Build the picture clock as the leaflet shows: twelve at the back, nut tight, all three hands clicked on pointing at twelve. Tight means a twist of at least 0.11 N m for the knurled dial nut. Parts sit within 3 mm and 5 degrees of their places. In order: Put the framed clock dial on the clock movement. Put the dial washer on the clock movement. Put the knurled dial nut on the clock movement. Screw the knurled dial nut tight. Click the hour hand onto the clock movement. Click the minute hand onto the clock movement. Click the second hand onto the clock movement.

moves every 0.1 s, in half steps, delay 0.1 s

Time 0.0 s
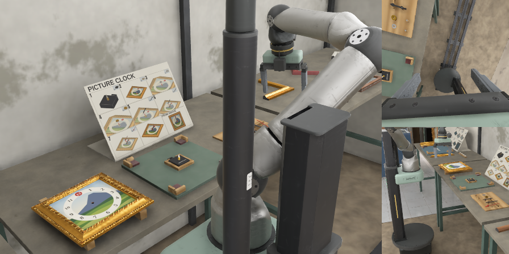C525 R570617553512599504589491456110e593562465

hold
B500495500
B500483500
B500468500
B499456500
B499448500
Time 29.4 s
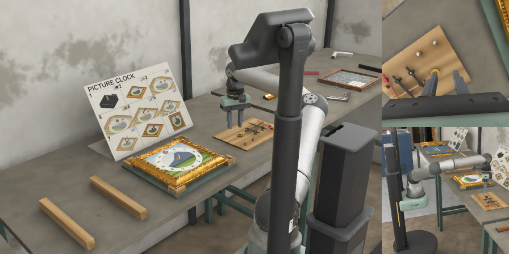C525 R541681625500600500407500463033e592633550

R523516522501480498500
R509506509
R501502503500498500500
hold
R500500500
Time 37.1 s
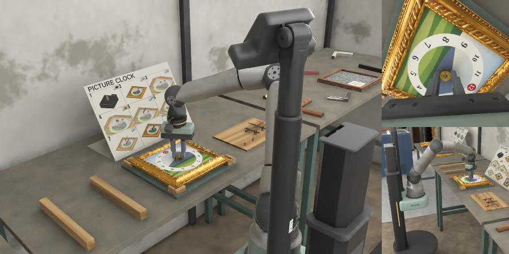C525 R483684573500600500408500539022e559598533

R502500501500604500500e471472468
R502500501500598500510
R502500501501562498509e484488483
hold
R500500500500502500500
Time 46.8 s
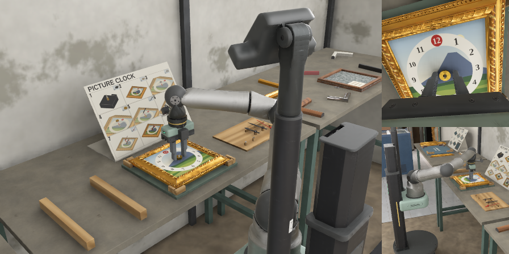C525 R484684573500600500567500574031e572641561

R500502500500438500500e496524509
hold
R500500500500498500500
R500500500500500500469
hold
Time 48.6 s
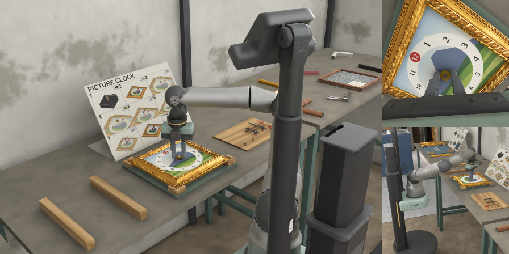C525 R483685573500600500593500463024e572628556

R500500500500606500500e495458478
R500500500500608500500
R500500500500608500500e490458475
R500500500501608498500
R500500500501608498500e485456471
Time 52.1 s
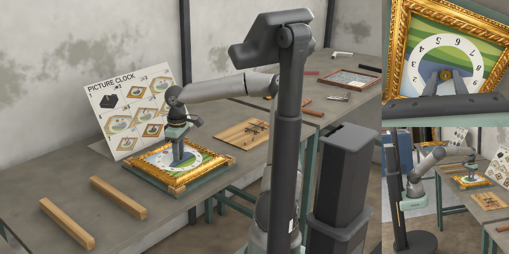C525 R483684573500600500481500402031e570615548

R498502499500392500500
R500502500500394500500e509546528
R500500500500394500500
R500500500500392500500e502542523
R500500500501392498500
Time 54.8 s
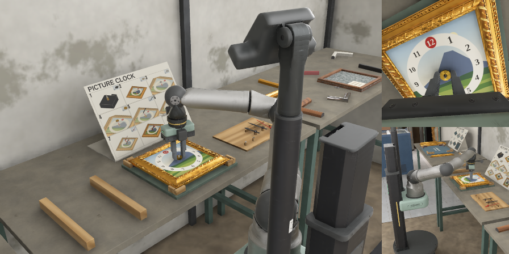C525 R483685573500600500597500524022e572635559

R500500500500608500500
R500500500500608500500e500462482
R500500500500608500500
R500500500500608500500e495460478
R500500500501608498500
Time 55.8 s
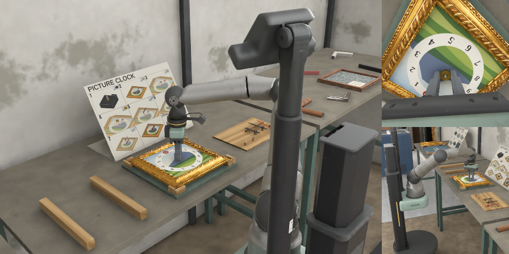C525 R483685573499600500474500404022e569612545

R500500500500608500500
R500500500500606500500e478458467
R500500500500606500500
R500500500500608500500e472464467
R500500500500608500500
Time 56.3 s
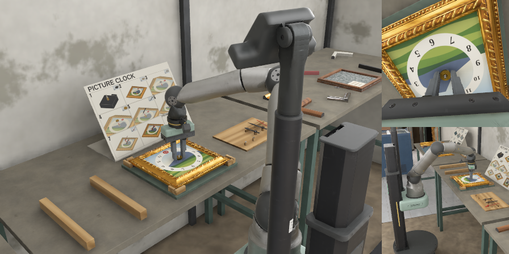C525 R483685573500600500404500474022e562600536

R500500500500606500500e472470467
R500500500500606500500
R500500500500608500500e470474470
R500500500501608498500
R500500500500598500510
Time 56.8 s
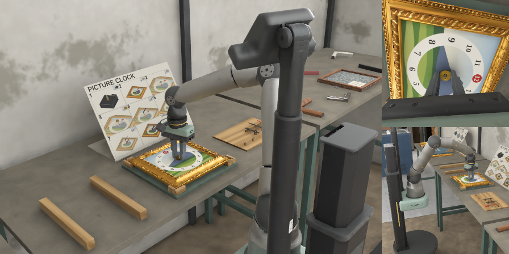C525 R483685573500600500428500570022e554593527

R500500500500562500509e485492486
hold
hold
R500500500500492500500
R500500500500454500500
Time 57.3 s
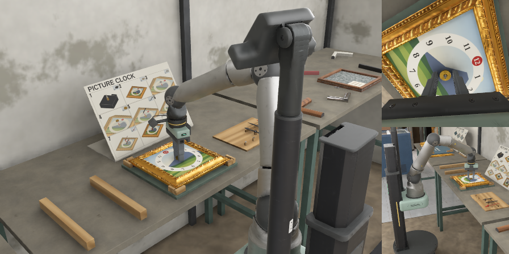C525 R483685573500600500459500591031e552592525

R500500500500412500500e524516525
R500500500500394500500
R502500501500392500500e531526532
R500500500500394500500
R499502502500394500500e529532536
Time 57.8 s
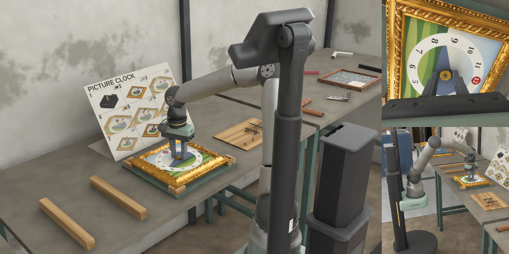C525 R484685573500600500404500528031e559597533

R498500499500392500500
R500500500500392500500e528538535
R500500500500392500500
R500502500500394500500e523542535
R500500500500394500500
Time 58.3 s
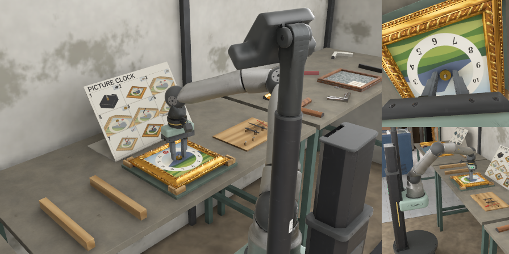C525 R483685573500600500428500431031e567608543

R500500500500392500500e519544534
R500500500500392500500
R500502500501394498500e514546531
R500500500501392498500
R500500500500392500500e509546527
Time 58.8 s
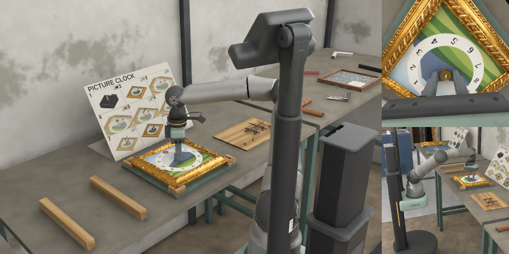C525 R483685573500600500523500403031e571620551

R500500500500394500500
R500502500500394500500e504544524
R501502498500392500500
R500502500500392500500e501542521
R498500499500392500500
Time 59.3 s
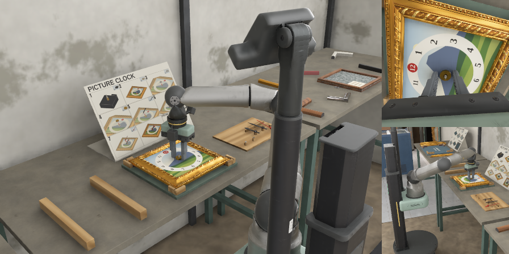C525 R484685573500600500596500471031e573632558

R500500500500394500500e499538517
R500500500500394500500
R500500500500392500500e495536515
R500500500500392500500
R500502500500400500500e495530511
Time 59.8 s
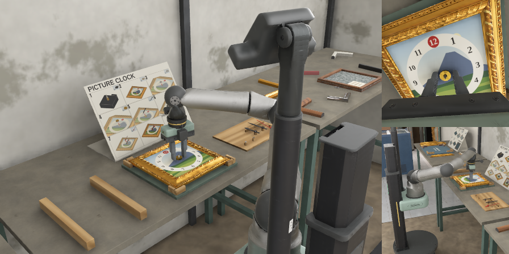C525 R483685573500600500574500567031e572642562

R500500500500438500500
hold
R500500500
R500500500500500500469
R500500500
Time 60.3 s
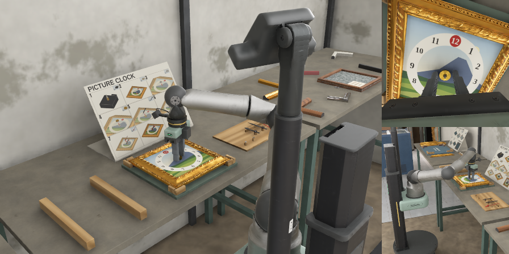C525 R483685573500600500544500590027e571644562

hold
hold
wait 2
R500500500500544500500e501494498
R500500500500588500500
R500500500500600500500e503468488
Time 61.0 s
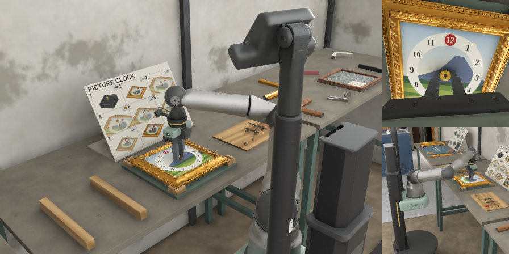C525 R483685573500600500571500571023e572642562

R500500500500600500500
R500500500500600500500e500466487
R500500500500600500500
R500500500500600500500e501466485
R500500500501600498500
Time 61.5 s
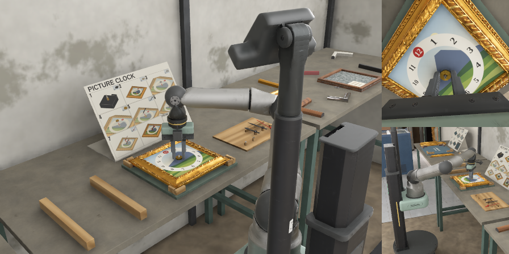C525 R483685573500600500598500482023e573633558

R500500500501600498500e497464483
R500500500500600500500
R500500500500600500500e496462480
R500500500500600500500
R500500500500600500500e491460476
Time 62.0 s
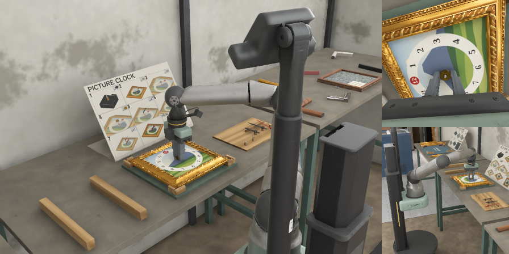C525 R483685573500600500540500409023e571621552

R500500500500600500500
R500500500500600500500e488460474
R500500500500600500500
R500500500500600500500e482460472
R500500500500600500500
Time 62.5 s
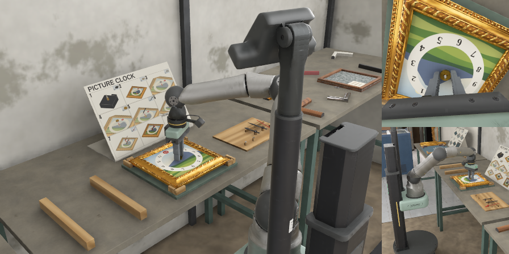C525 R483685573500600500447500415023e568610544

R500500500500600500500e479462470
R500500500500600500500
R500500500500600500500e475466468
R500500500501600498500
R500500500500600500500e473470469
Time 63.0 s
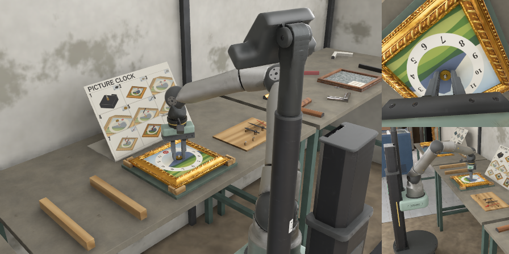C525 R483685573500600500400500495023e561600535

R500500500500598500500
R500500500500586500500
R500500500500574500500e481484480
R500500500500568500500
R500500500500564500500
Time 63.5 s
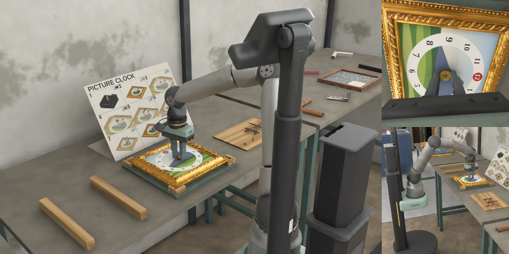C525 R483685573500600500427500569023e555594528

R500500500500560500500e485488486
R500500500500556500500
R500500500500534500500
hold
hold
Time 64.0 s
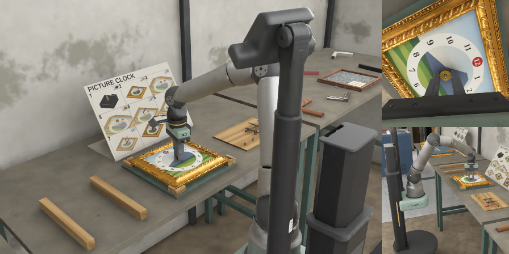C525 R483685573500600500458500591023e552592525

R500500500500518500500
R500500500500532500500
R500500500500536500500
R500500500500538500500e494498495
R500500500500536500500
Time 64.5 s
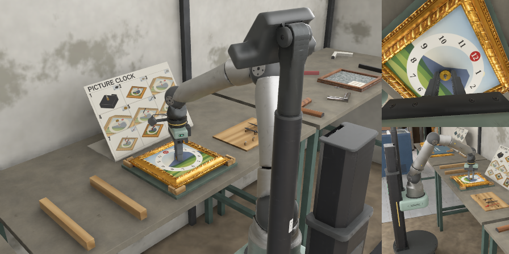C525 R483685573500600500482500598024e550591524

R502500501500532500500
R500500500501520498500
hold
hold
R500500500499500502510
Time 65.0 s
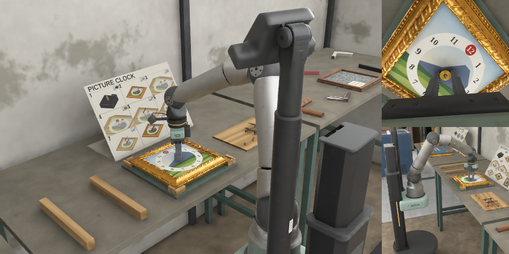C525 R483685573501600500497500600024e549590523

R500500500499500502509
hold
hold
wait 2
R500488500
R503474504
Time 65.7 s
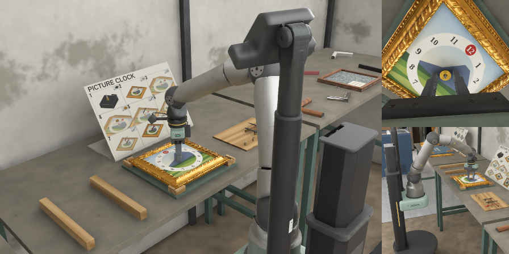C525 R483684573500600500497500600033e549590522

R516462512502504501500
R536458526502506505500
R561464544504510511500e539490479
R582478561505514513497e548494483
R594490569505516513500e549498490
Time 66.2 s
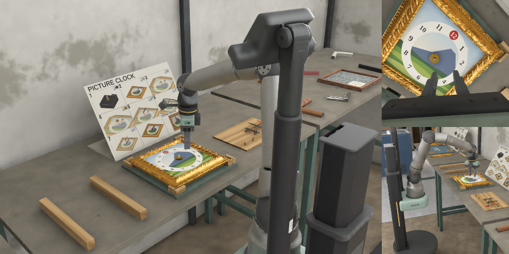C525 R497675582493600503505498600033e557587516

R594496569505516513500e547502498
R594500569504514515500e549508503
R594500569504514515500e551514509
R595500570504516515500e553520514
R595500570504516515496e555524519
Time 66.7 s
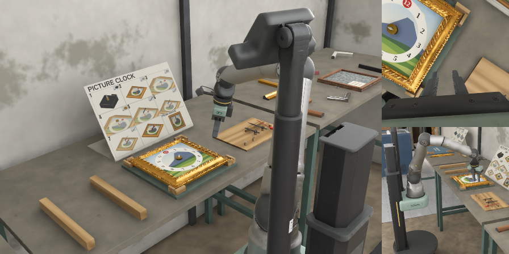C525 R523674602480598509520496598030e571590518

R595500570504514515500e556528522
R595502570504514515500e556534527
R594508569503516517500e554542530
R590514567501514516500e553548532
R583520559502512514500e549548532
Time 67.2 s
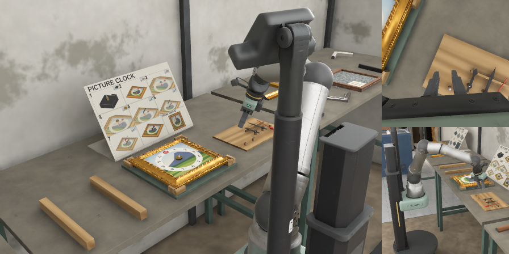C525 R549676621466593514534498594026e587601526

R567522550501512512500e540542528
R545516535500508509500
R526510519500504504500
R512504508
hold
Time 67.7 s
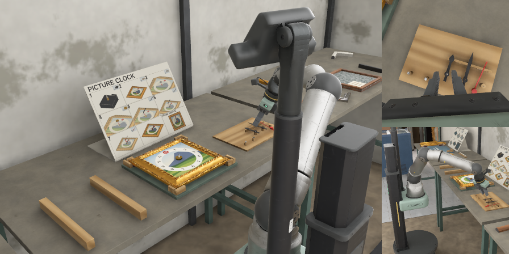C525 R560679629461591517540500592026e593608531

hold
R500500500
R500502500502500501497
R495512502
R491522505500500500500
R491532505498500499500
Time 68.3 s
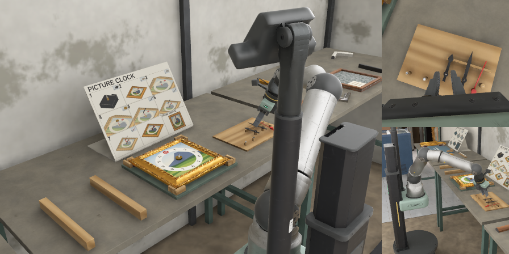C525 R560681630461590518540500592023e593609532

R495534502
R497524501
R499510502
R500504500
hold
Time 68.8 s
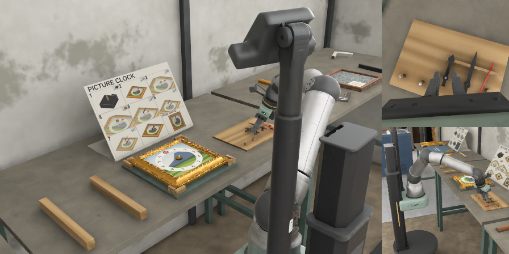C525 R559687631461591517540500592023e593611534

hold
R500498500500500500477
hold
hold
hold
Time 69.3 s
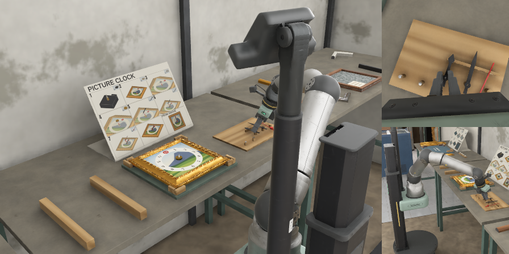C525 R559687630461591517540500592011e593611534

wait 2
R500488500
R496474498
R482460487
R462454473e487468472
R438454453e479456461
